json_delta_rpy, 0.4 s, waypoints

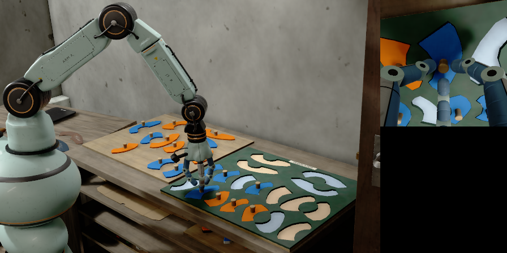R 335 -394 49, 1 -2 -100, 61 80 -1, 24, tips 0 -20 147, 17 10 146, -17 10 147. Base. Camera -696 -1478 817, 63 69 -36, 72 -69 -6

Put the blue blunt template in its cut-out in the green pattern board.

{"arm": {"position": {"x": 20.7, "y": 65.3, "z": 32.5}, "rotation": {"roll": 0.1, "pitch": 0.4, "yaw": 6.1}, "grip": 0.18, "thumb": {"thumb_x": 0.0, "thumb_y": -1.0, "thumb_z": 0.0}, "index": {"index_x": 1.4, "index_y": 0.8, "index_z": 0.1}, "middle": {"middle_x": -0.8, "middle_y": 0.8, "middle_z": 0.0}}, "base": {"forward": -0.2, "left": 0.0, "turn_left": 0.0}}
